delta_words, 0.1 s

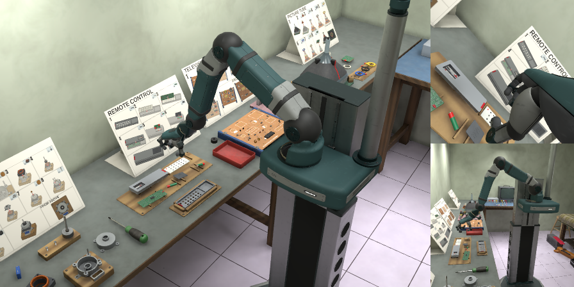R -168 1234 1703, -1 100 9, -81 -6 58, 32, tips 15 14 108, 16 79 109, 6 43 74. Base. Camera 1369, 0 57 82, 100 -1 0

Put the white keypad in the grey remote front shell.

R right 41 down 14 away 72 tipnear 1 cw 7 tipright 2 open 1t500500500i499500500m500500500 B500500500
